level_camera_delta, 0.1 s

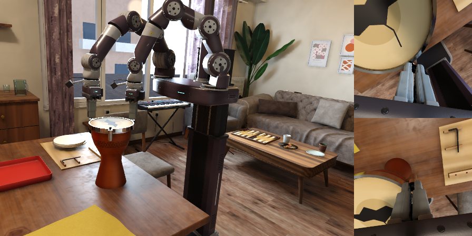R -351 280 1061, 0 100 -1, -62 0 78, 8. L -175 281 1094, 0 100 1, 10 -1 100, 8. Base. Camera 575, 2 24 97, 100 -8 0

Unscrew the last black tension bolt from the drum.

R500500500499554499515 L500501500500554500515 B500500500
